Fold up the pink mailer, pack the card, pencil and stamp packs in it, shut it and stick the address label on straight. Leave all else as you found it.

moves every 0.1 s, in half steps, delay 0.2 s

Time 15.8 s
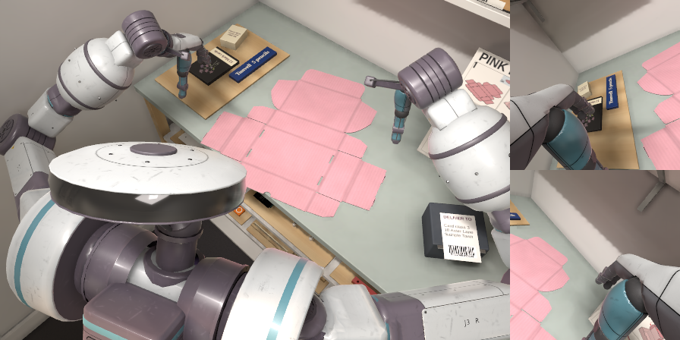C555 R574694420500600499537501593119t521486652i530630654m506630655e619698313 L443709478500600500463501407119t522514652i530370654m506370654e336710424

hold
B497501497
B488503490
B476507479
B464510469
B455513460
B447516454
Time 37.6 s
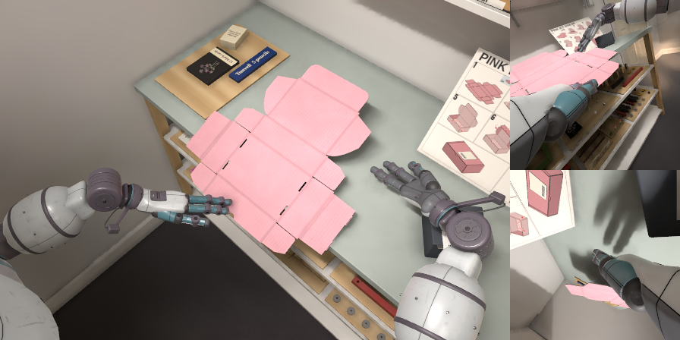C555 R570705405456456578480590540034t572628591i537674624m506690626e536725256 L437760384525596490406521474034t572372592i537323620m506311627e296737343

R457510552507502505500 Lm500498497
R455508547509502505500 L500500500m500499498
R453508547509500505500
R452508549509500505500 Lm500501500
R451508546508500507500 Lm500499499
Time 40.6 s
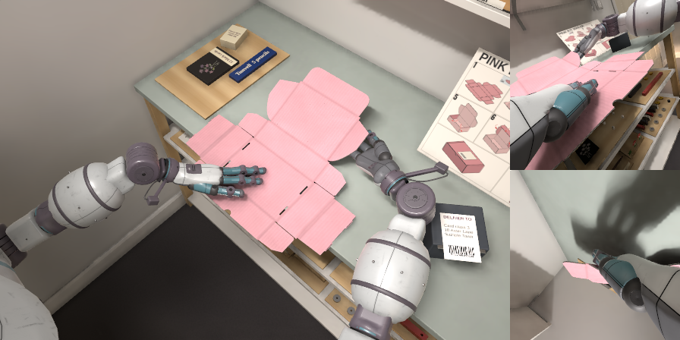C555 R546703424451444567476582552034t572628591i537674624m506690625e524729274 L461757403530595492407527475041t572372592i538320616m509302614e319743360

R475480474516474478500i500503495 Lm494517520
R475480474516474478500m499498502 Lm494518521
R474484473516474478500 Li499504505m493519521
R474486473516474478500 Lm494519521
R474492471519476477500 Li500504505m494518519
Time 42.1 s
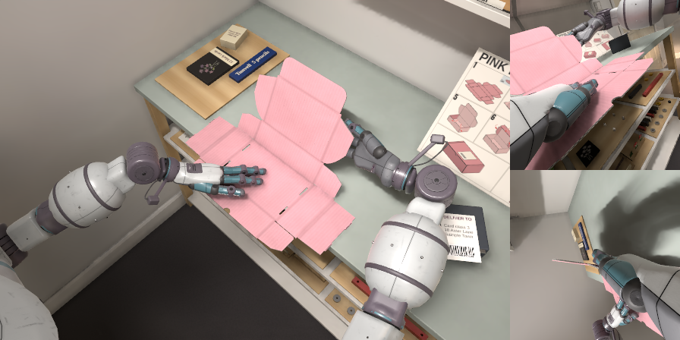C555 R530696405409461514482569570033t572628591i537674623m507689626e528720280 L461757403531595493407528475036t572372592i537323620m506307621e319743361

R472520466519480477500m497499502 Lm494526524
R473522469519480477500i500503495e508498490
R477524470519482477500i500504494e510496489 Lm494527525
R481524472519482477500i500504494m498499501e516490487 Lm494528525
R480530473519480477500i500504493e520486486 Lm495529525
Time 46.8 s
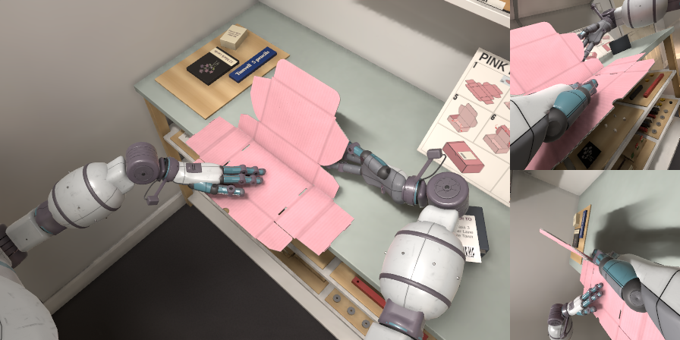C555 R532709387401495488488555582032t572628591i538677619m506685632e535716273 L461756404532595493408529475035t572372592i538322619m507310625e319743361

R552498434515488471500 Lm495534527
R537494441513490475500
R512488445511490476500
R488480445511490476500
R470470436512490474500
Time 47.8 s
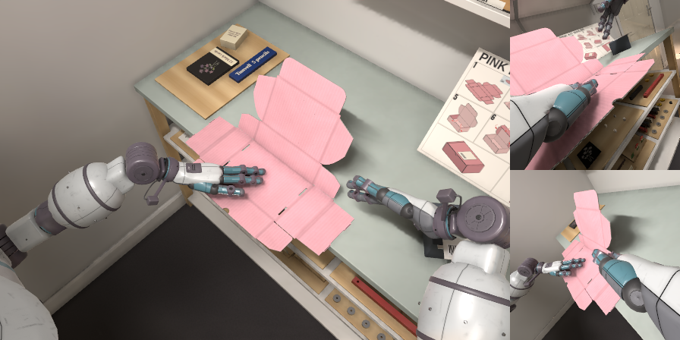C555 R538704350417549476495537593033t572628591i538677619m506685631e549712242 L461756404532595493408529476035t572372592i538322619m506310625e319743361

hold
hold
R501500503
hold
R502502505
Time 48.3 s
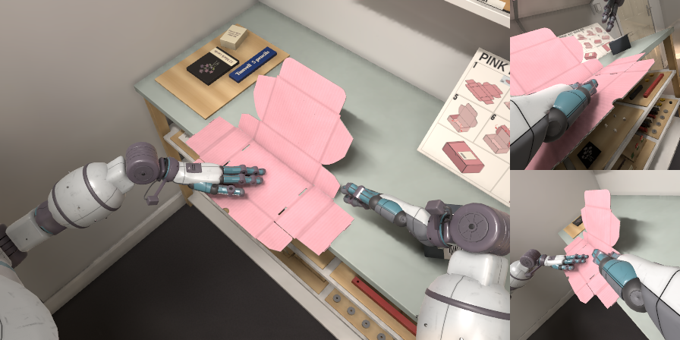C555 R535702346420555475494534594033t572628591i538677619m506685631e550713237 L461756404532595494408529476035t572372592i538322619m506310625e319743361

hold
hold
hold
Rt502499501i500499502
Rt519483511i498491511m500498501
Rt528450532i495475523m500487510
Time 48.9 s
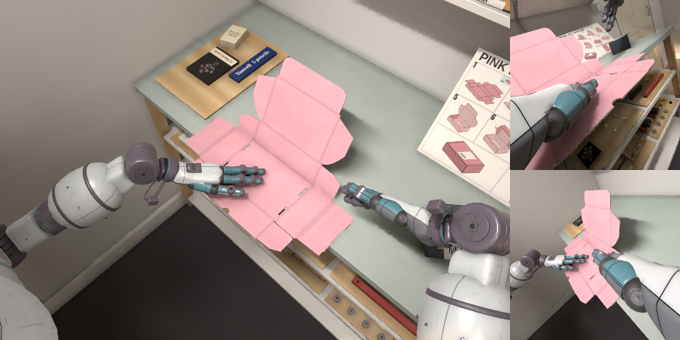C555 R536702346420555475494534594033t572628591i538677619m506685631e550712238 L461756404532595493408529476035t572372592i538322619m506310625e319743361

Rt508414552i494464528m500461520
Rt460391553i494466522m500455519
Rt430405533m500466511
Rt441444511i498486506m500482503
Rt469470497m500491500
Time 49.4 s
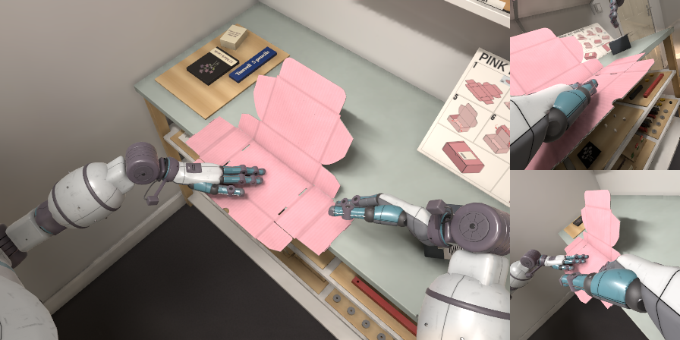C555 R536702346420555475494534594078t587549643i532644647m506650651e550712238 L461756404532595493408529476035t572372592i538322619m506310625e319743361

Rt487487497
R498502512501496496500t491500499i500496501m499495500
R487506529509488486500t494508500i500494501m499493500
R475510544515482478500t497512501i500491501m500490500
R471512549517480476500t499511500i500490500m500489500
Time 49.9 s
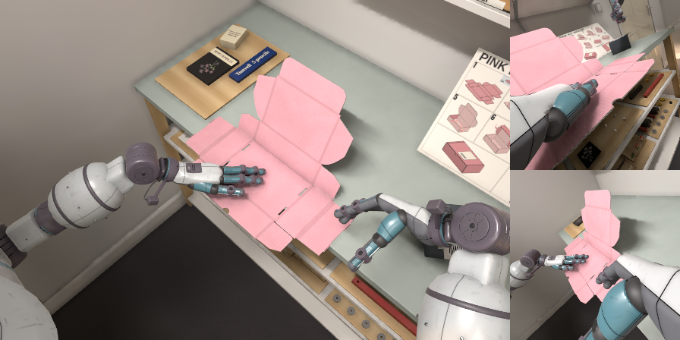C555 R536702346421556475494534594119t525487652i530629654m506630654e550712239 L461756403532595494408529476035t572372592i538322619m506310625e319743361

R474512548518478475500i500490500m500489500
R474512548518478475500t500503499i500490500m500489500
R472512547520480475500t500501498i500495500m500495500
R473514545520480475500t500503499i500495500m500495500 Lm495534526
R473512545518480475500t500504500i500497500m500497500
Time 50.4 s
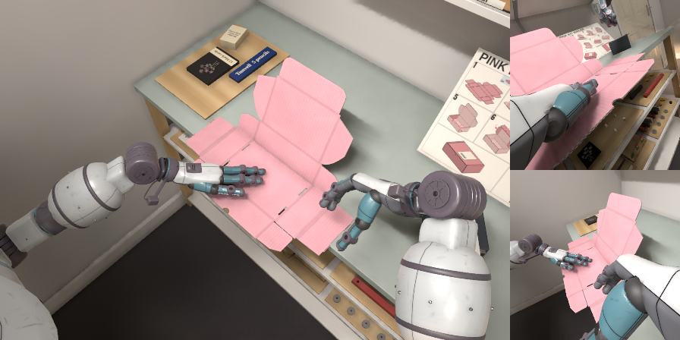C555 R529705358441575472481521596091t521502654i530614655m506614654e548710250 L461756404532595494408529476035t572372592i538322619m506310625e319743361

R473514545517480476500t500502500i500499500m500499500
R473514545517478476500t500511500i500493500m500496500
R473514545518478475500t500502500i500499500m500499500
R471514545520480475500
R471516545520480475500
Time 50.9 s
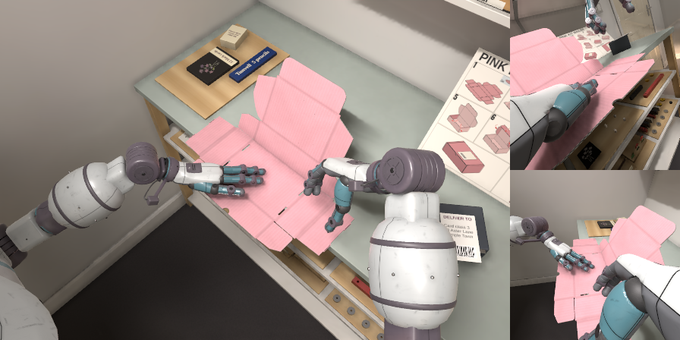C555 R523709370465591477466511593081t522507653i529608655m506609654e545709260 L462756404532595494408529476035t572372592i538322619m506310625e319743361

R473516543518480475500 Lm496533526
R471516543517478476500
R471516543519478477500e493496519
R473516543520480475500
R473516543520480475500
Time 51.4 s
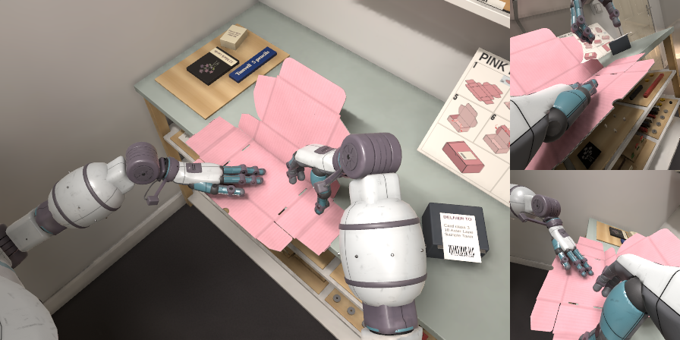C555 R516713382491599489449505586080t521508653i529608655m506608654e543708267 L461756404532595494408529476035t572372592i538322619m506310625e319743361

R471518543518478475500
R475524540517480476500
R480536537516482480500 Lm496532526
R486556531512486485500
R496576522507492492500
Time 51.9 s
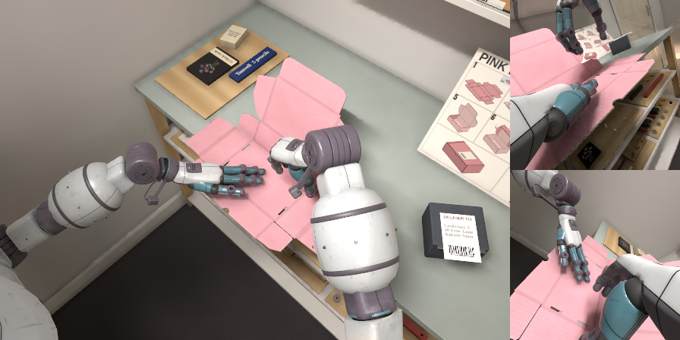C555 R509717393514599507434504575080t521508653i529608655m506608654e540708273 L461756404532595494408529476035t572372592i538322619m506310625e319743361

R504584512
R506570507
R504548506 L494512498
R501538503 L496472500e521484535
R501530503 L496446500
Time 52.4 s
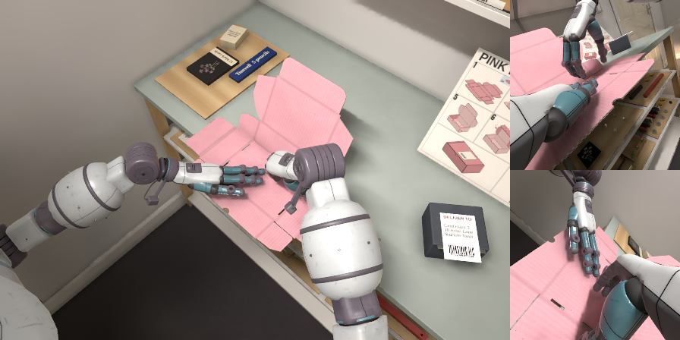C555 R508735398521597514429505571080t521508653i529608655m506608654e536716271 L461756404532595494408529476035t572372592i538322619m506310625e319743361

R502520501 L491454495m498527518
L481474482m499515509
Ri501502500 L460490464m500505503
L443500447m501497499
Ri502502501 L432504437m502492495e425488449
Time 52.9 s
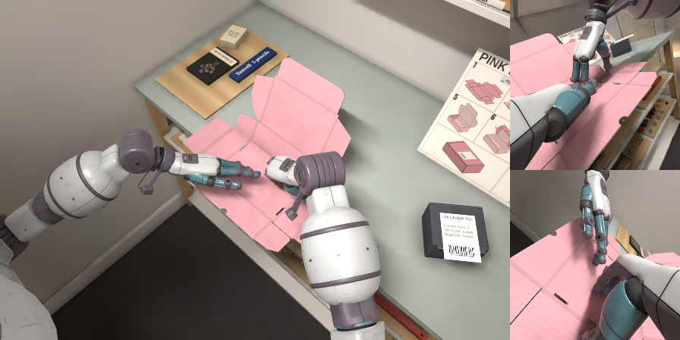C555 R508739399519597516429503570079t521508653i529607654m506608654e535718270 L459745402526596491406523474019t572372592i538322619m502342651e320739366

L427504431m502491494e423490438
Ri502503501 L427504431m503482487e423486431
L431506434m502482486e426484428
L435508440m502486488e433484426
Ri502503500 L446514450m501490490e446488433
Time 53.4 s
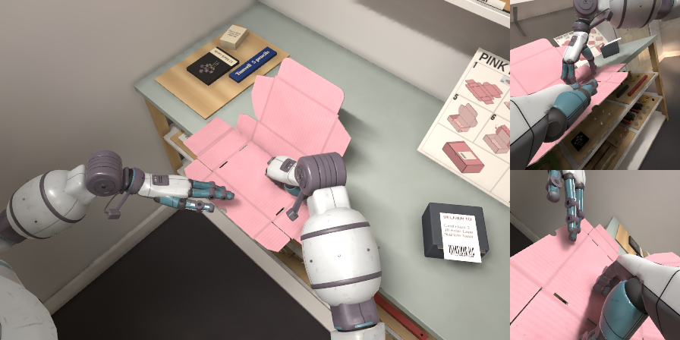C555 R508739399519597516429502571079t521508653i529607655m506608654e535718269 L441745384525596490406522474025t572372592i538322619m505331644e300736351

L463528467m500492491
Ri502504500 L478548484
L489572494
L496580500
L504564506m500499500e507518475
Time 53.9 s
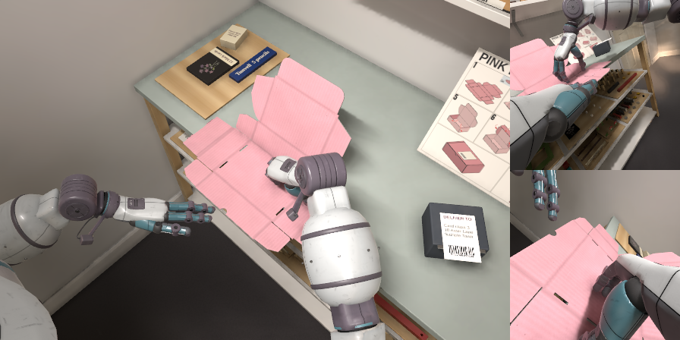C555 R508739399519597516429502571080t521508653i530607655m506608654e535718269 L428751372525596490406522474034t572372592i538322619m506312627e287733334

L515542516e518520498
L536520535e533522531
L541508540
L525502524
Ri502504500 L508500507
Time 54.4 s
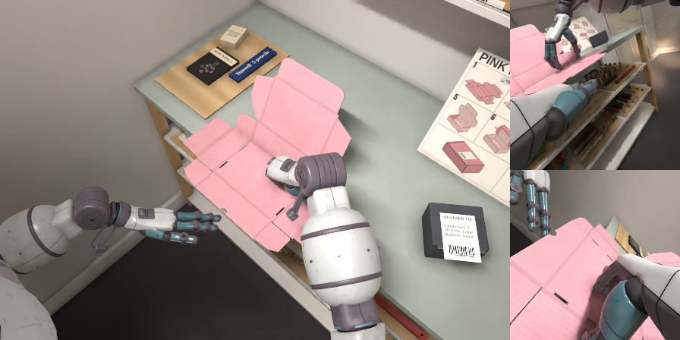C555 R508739399519597516429502571080t521508653i530608655m506608654e535718269 L431765376525596490406521474035t572372592i538322619m506310626e291738332

Lm500500499
hold
Ri502504501 Lm500500499
hold
Ri502505501 L501504503
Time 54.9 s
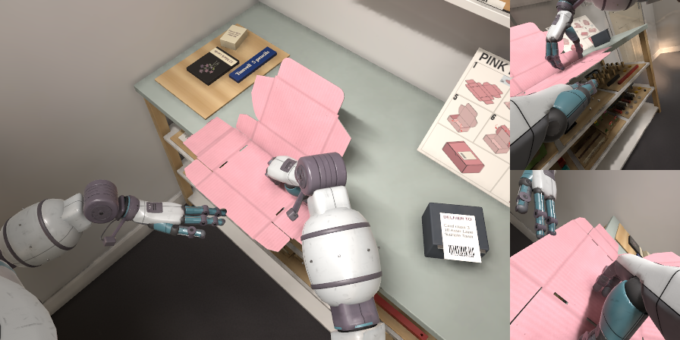C555 R508739399519597516429502571080t521508653i530608654m506608654e535718269 L434765379524596490406521474035t572372592i538322619m506310626e294739335

Ri502505500
Lm500500501
L501502503
hold
L500500504
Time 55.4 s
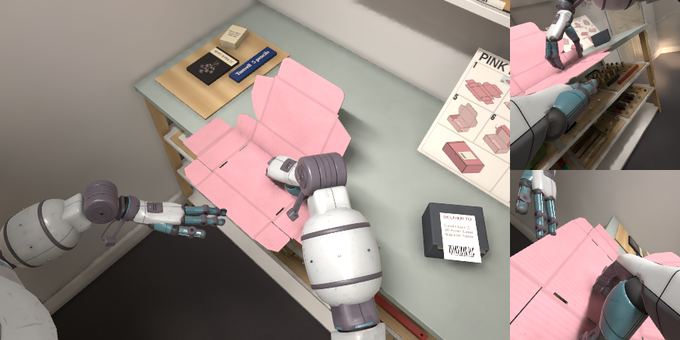C555 R508739399519597516429502571080t521508653i530608655m506608654e535718269 L434766379524596490406521474035t572372592i538322619m506310625e294739335

Ri502506499 L496488516498512499500
L493472530494526500500
L492460540492532499500
Ri502505500 L493458542492532499500
L499450532492522504500m499500500
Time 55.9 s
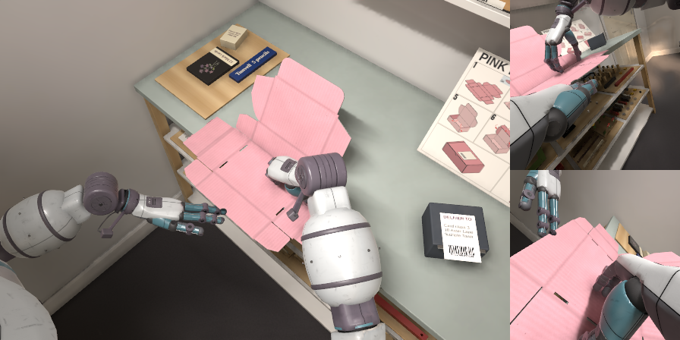C555 R509739399519597516429502571080t521508653i530608654m506608654e535718269 L434762381524596486404521483035t572372592i538322619m506310626e293734343

L508440520493508508500m499500499
L516434514491496514500m500500499
Ri502504501 L524432517489492519500m500498497
L528436521490492522500m500494493
Ri502503501 L533444525491492520500
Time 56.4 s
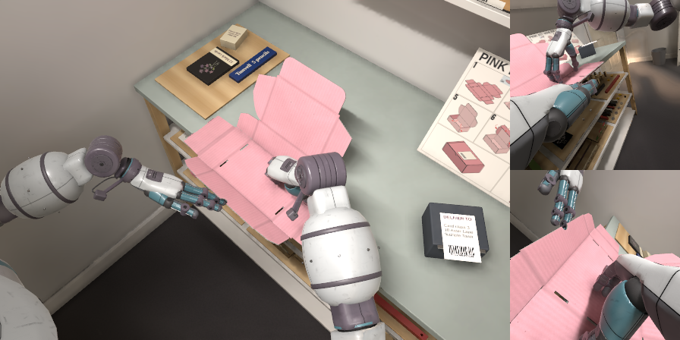C555 R508739399519597516429502571081t521508653i530609654m506608654e535718269 L433748388515596476401514496032t572372592i538322619m506316632e296722363

L537456526489492519500m500493491e568496559
Ri503503500 L540464530489492517500m500492491e586526544
Ri503502500 L546476532491492518500m499491490e589528541
Ri504502500 L546488532491492520500m498490489e585514542
Ri504501500 L536496524493492514500m497489488e559504530
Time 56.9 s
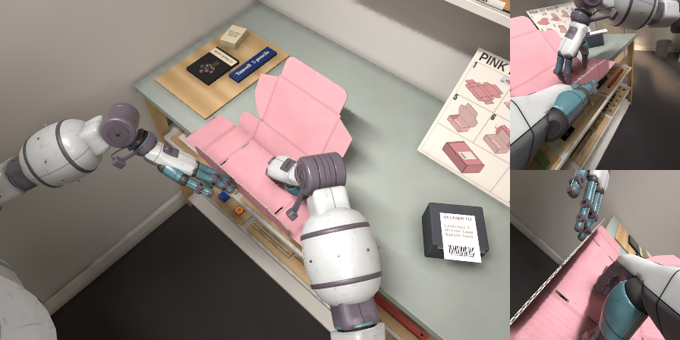C555 R509739399519597516430502571081t521508653i528610655m506608654e535718269 L441735393498594467401494489032t572372592i538322619m508317632e312717381

L519500513m496490488
Ri504500500 L506504507m494492490
Ri505499500 Lm493493491
Lm492494492
Ri505498501 Lm492494492
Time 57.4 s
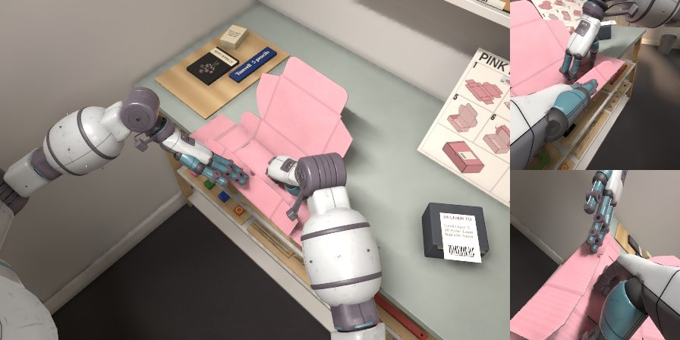C555 R509739399519597516430502571081t521508653i529611654m506608654e535719269 L447732397490592462402484486036t572372592i538322619m511309624e324719387

Ri504498501 Lm491494493
Ri504497501 L503506503m491495493
L491508495503500497500m492499499
L471508481507504488500m494500499
Ri503496501 L457516471509506482500m496500499
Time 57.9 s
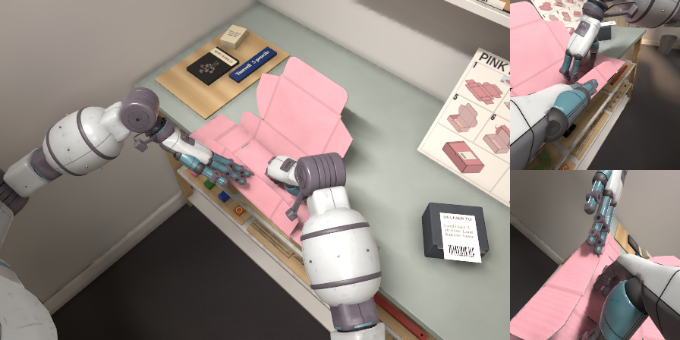C555 R508739399519597516430502571081t521508653i530610654m506608654e535719269 L447733397491592463402484486038t572372592i538322619m507304618e324719387

L455532471509506480500m497501501e420510439
L461542473509506482500m498502502e440536427
Ri503496501 L474534484503502491500m498502503e471534447
L489520494499500502500m498503504
Ri502496500 Lm497504504
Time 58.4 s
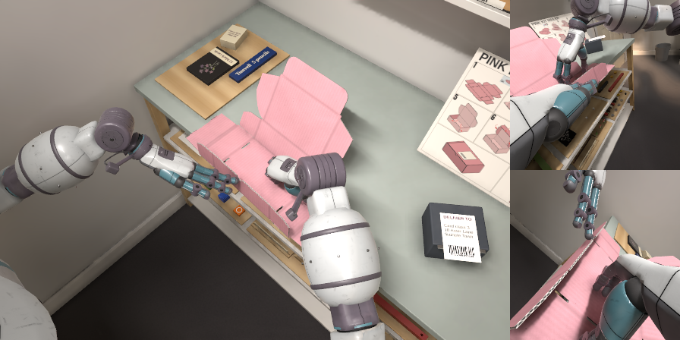C555 R508739399519597516430502571081t521508653i530609655m506608654e535719269 L438737391507596472400505491038t572372592i538322619m504304617e307722373

Lm497505505
L499510502m497505506
L483508506488498510500m497505505
Ri502495500 L463508514479498516500m497506506
Ri502495501 L451506535472496519500m493507506
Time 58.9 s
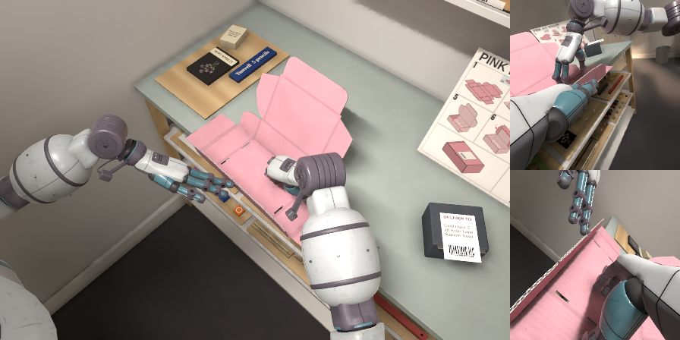C555 R508739399519597516430502571080t521508653i530609654m506608654e535719269 L437738390510596473401508492038t572372592i538322619m507305619e305724369

L447502557467494520500m492505504
Ri502493501 L448496566463494518500m496499497
L450492567466494517500m501497498
L452492567467496515500m502499500
L451492569467496514500m502501501
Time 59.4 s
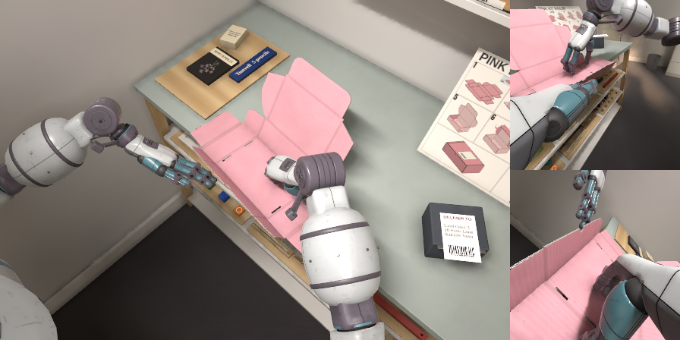C555 R508739399519597516430502571080t521508653i530609655m506608654e535719269 L424737399501587451401495490034t572372592i538322619m505312627e303718373

Ri501494500 L451494569467496514500
L455494569470498512500m500499499
L492494561479500509500
L533494550489500507500
Ri502494501 L553492541486502510500
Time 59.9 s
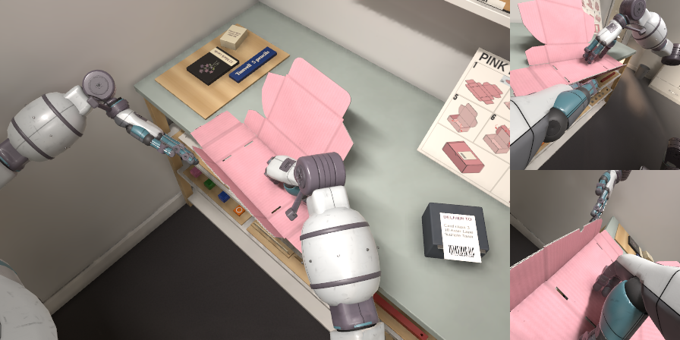C555 R508739399519597516429502571080t521508653i530609654m506608654e535719269 L410734416494568427402482491035t572372592i538322619m506311626e307712381

L555486537478502513500
Ri502493501 L557482531476502514500e588498545
L556480523474504514500e574478547
L556478510473502516500e561466544
L555476501475500516500e550464538
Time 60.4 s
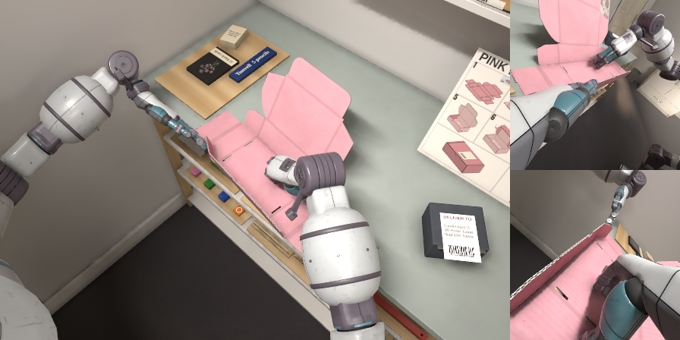C555 R508739399519597516429502571080t521508653i530609655m506608654e535719269 L422729427488553416404471496034t572372592i538323620m506311626e328713392

L555472484484500520500i501499498e537472526
L556466463494498523500i501499498e524482515
Ri501493500 L550466444499498525500
L538470431501498526500i501499499
L522484429501498522500i501500500
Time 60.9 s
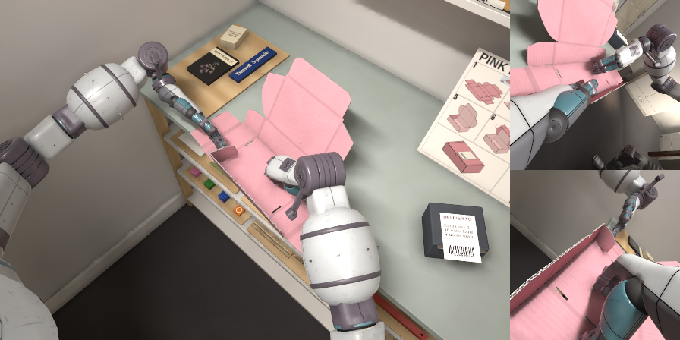C555 R508739399518597516429502571080t521508653i530608655m506608654e535719269 L436721424479533408411454504035t572372592i537323619m506310626e340705401

L503500433500498517500i500500501
L497506456498498510500i500501501m501501501
L498504482
Lm500503503
Lm500503504
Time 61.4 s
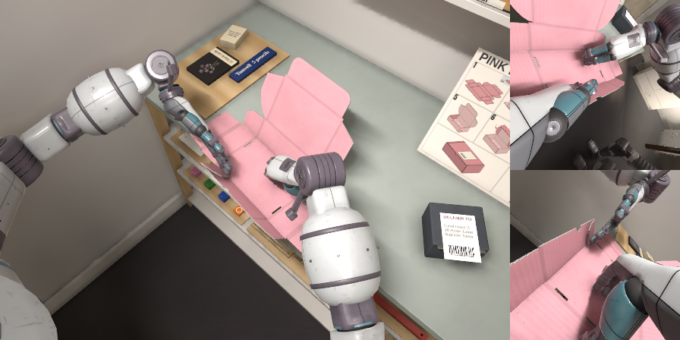C555 R508739399518597516429502571080t521508653i530608654m506608654e535719269 L440717407475530408421439501036t572372592i538322619m507308623e337704401

hold
Lm499503504
Ri501494501 Lm499504504
Lm499504504
L504500518498502499500m499504504
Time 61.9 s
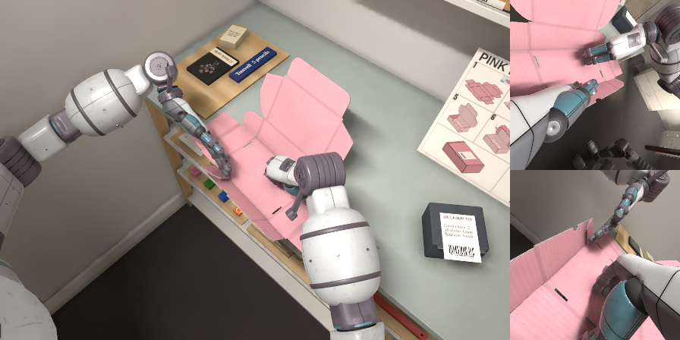C555 R508739399518597516429502571080t521508653i530607654m506608654e535719269 L440717406476530408421439501035t572372592i538323619m507309624e336704400

L506496543498502495500
Ri501495500 L502502558499502487500m499502503
L489516564499504480500
Ri500495500 L475526563499504478500m500499500
L463532559499502478500m500498497
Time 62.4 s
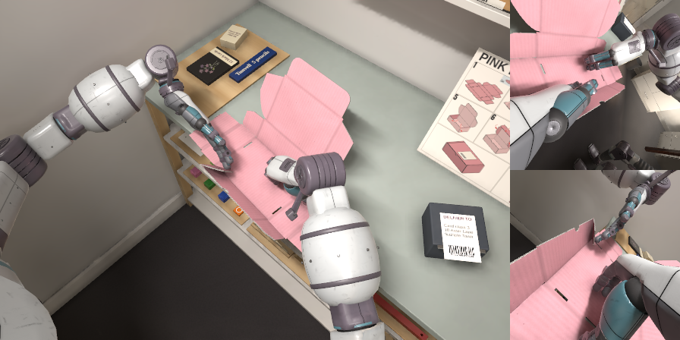C555 R508739399518597516429502571080t521508653i530608655m506608654e535718269 L441716414477531408417444501033t572372592i538323619m506313628e340704401

Ri500495501 L457534548501502479500
L455532535505502481500m500498497e473498492
L464514540500496489500
L476490555488486504500
L488484549486488508500
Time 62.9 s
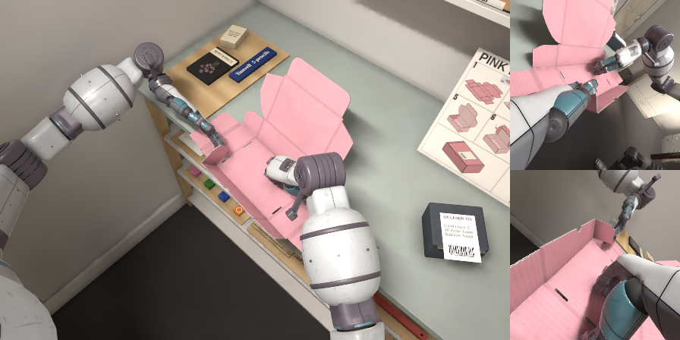C555 R508739399518597516429502570080t521508653i530607655m506608654e535718269 L431724427482537409408462503034t572372592i538323619m506311626e338706400

L496494522
Ri501496500
L502502501499500502500
Ri501496500
hold
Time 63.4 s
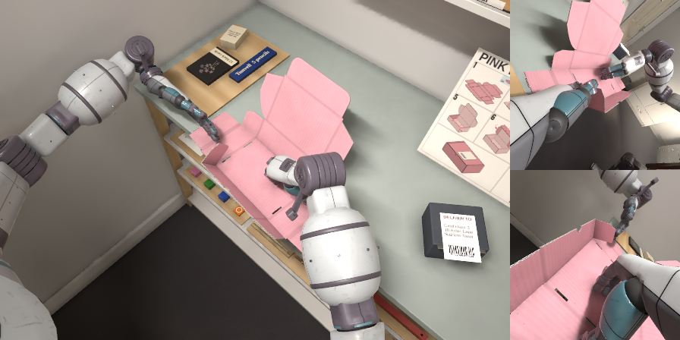C555 R508739399518597516429502570080t521508653i530608655m506608654e535718269 L427722436488530405408460499035t572372592i538323619m506310625e339705401

L499496519495494502500
L497486544486488508500
L504486553482486508500
Ri501496500 L521494546484486509500
L541502545483484511500
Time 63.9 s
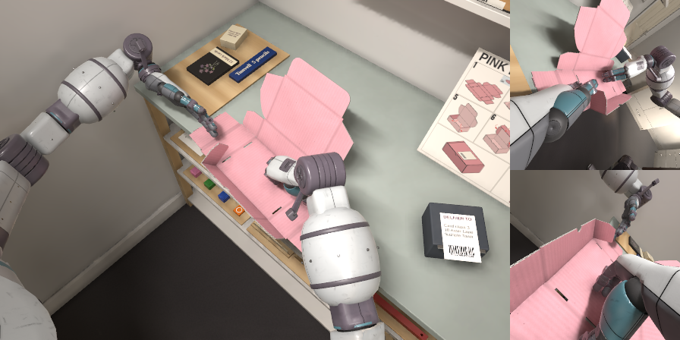C555 R508739399519597516429502570080t521508653i530608655m506608654e535718269 L427720440492525404410457496035t572372592i538323619m506310625e341704402

L561506548481482512500
L572510552479480511500
L574512553479480511500
Ri501496501 L567510544481482510500
L560508528486488508500
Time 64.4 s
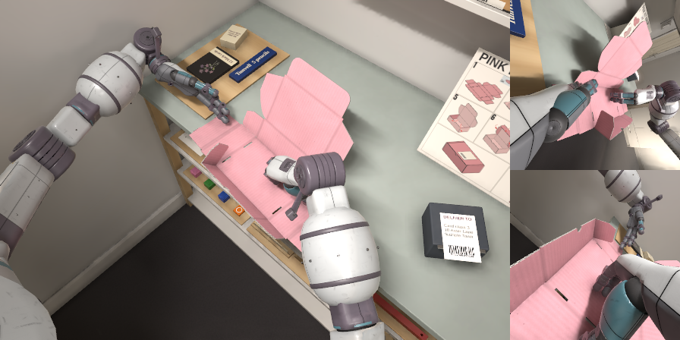C555 R508739399519597516429502571080t521508653i530608654m506608654e535718269 L439719453507507400415448491035t572372592i538323619m506310625e360702406

L557510506492492505500
L559510483e512512496
Ri500496501 L528504470m499500500
L488496464499500502500m498499499
L457490454505502498500
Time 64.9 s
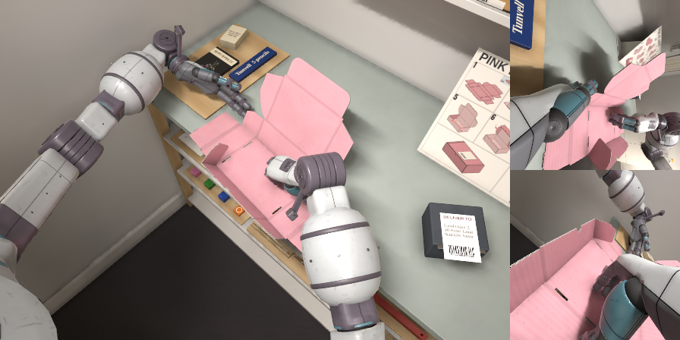C555 R508739399518597516429502570080t521508653i530608655m506608654e535718269 L456720458517496402419442488034t572372592i538323619m508311626e376700407

L449486443514504490500i499500501
L459488432520506486500
L479492424523508485500e406514476
Ri501497500 L506496426523508489500i500501501
Ri501498500 L528496429525508496500i501500500
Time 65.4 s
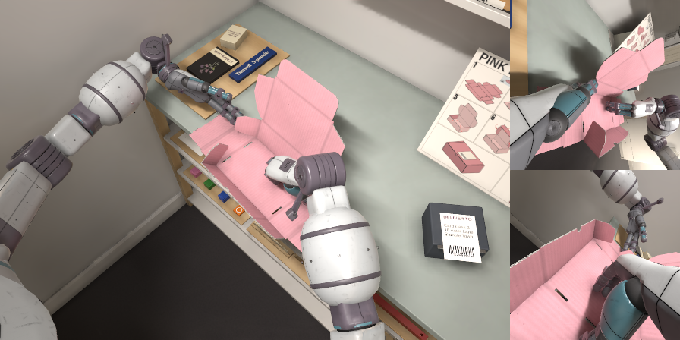C555 R508739399518597516429502570080t521508653i530607655m506608654e535719269 L447717443514506401416448485036t572372592i537321618m506310625e351709402

L549500437526508503500i501500500
L563506444529508508500i501501501
L571516462527508508500i501503503
L571524486521506506500i500501501
Ri501497500 L551522500511504504500
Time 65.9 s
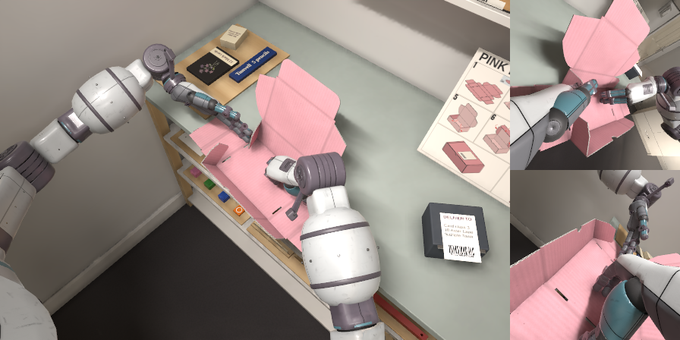C555 R508739399518597516429502570080t521508653i530608655m506608654e535719269 L456718425506530405414453480036t572372592i538322619m506310625e343709400

Lm501500500
L503504503
hold
hold
hold
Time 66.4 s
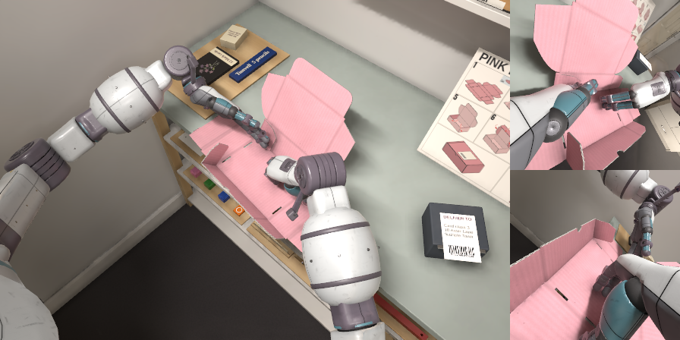C555 R508739399518597516429502570080t521508653i530608654m506608654e535719269 L466722423501540408415453478035t572372592i538323620m507311626e352709402

hold
hold
L482494502496498499500m499500499
L452482504489496496500e449490494
L434480518479494492500
